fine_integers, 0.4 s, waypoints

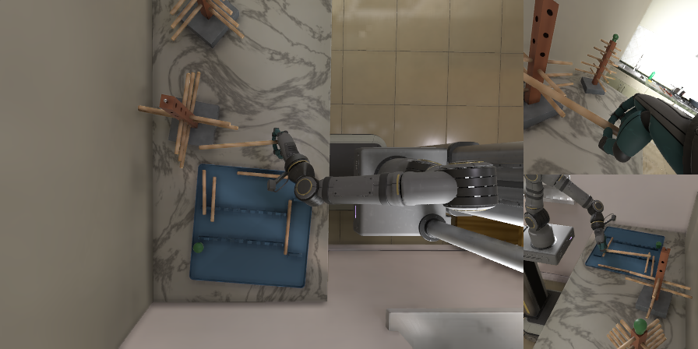R 463 -110 224, 34 -14 -93, 5 -98 17, 1, tips 14 29 90, 16 47 91, 6 38 52. Base. Camera 519 -45 1106, -3 3 -100, -100 0 3
46270,-11050,22367,29376,1171,5032,75,1414,2931,8961,1560,4744,9111,559,3789,5229,0,0,0

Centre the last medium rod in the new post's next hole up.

47600,-15032,22009,29175,-2059,4683,0,1700,4556,8022,1902,3158,7993,558,3740,5296,-2,-8,0
